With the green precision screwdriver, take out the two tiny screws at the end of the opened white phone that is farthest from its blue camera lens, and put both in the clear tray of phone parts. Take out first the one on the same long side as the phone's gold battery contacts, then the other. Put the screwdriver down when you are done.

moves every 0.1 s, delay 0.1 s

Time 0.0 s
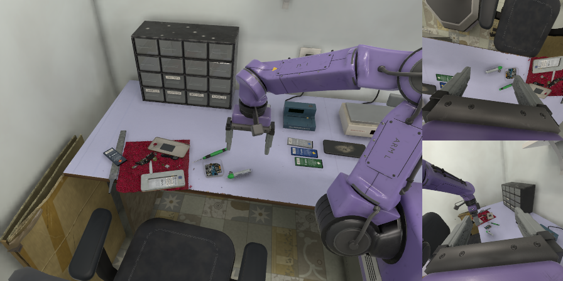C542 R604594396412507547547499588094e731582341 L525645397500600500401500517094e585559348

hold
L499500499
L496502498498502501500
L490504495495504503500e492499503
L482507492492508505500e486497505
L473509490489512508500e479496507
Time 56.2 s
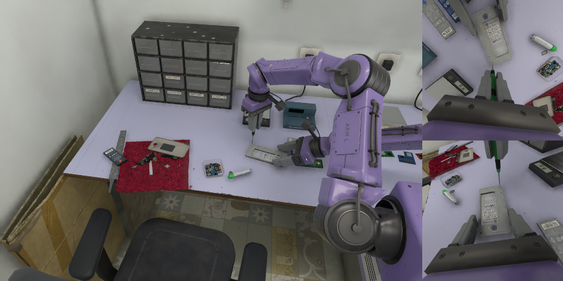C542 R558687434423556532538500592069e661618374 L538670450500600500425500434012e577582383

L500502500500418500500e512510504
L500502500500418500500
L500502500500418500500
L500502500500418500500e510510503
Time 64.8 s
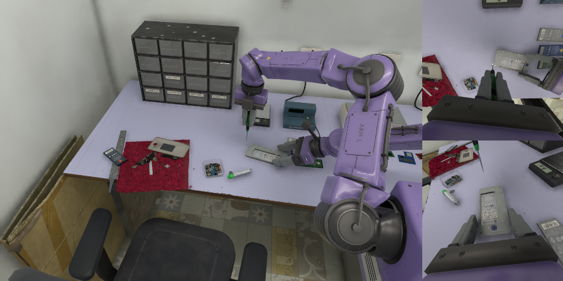C542 R558687434423556532538500592069e661618374 L528658439500600500592500461012e582580380

L457500450500505500500e488488493
L457500450500504500500
L457501451500504500500
L462505457499504501500
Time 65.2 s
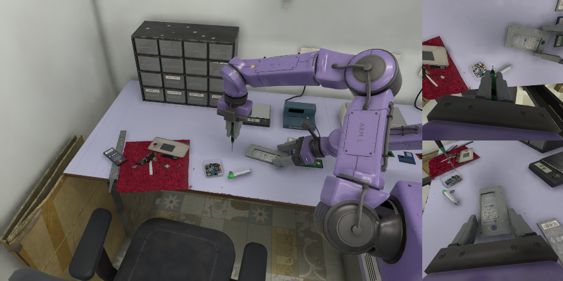C542 R558687434423556532538500592069e661618374 L514658424501600500590500457012e578576377

L469511464
L480516477
L489516488
L497512496
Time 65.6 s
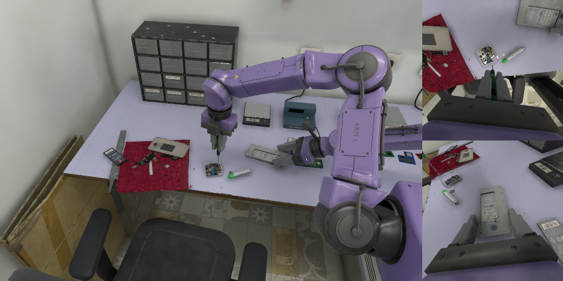C542 R558687434423556532538500592069e661618374 L504661413500600500589500454012e573575378

hold
hold
hold
L500500500
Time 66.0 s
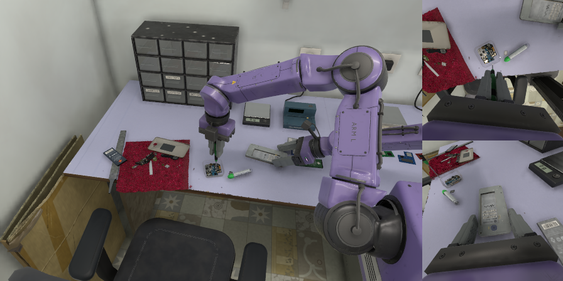C542 R558687434423556532538500593069e661618374 L504664412500600499589500454012e573575378

hold
L500502501
L502506502e501504504
L503510503e501506505
L502511503e501506505
L501510501e499505504
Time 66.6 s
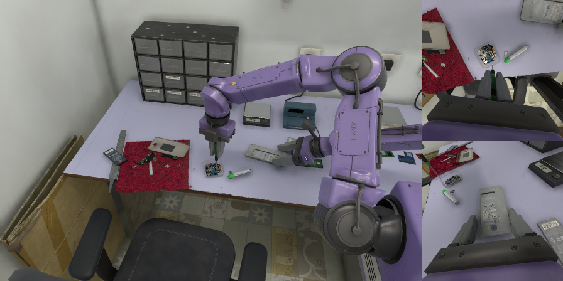C542 R558687434423556532538500593069e661618374 L504666413500600499589500454012e573577380

L500508500e499503503
L501506499e499502502
L501504498e500500501
L501502497e501500500
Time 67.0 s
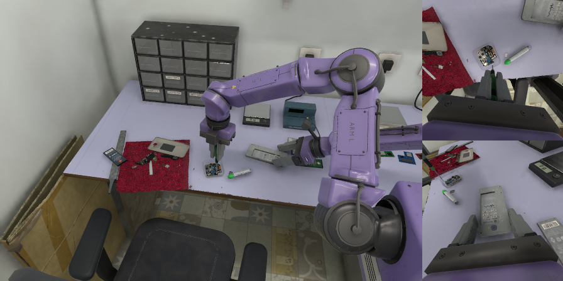C542 R558687434423556532538500593069e661618374 L504668413500600499589500454012e573577380

L501500496
L501500496
L501499496
L501499496
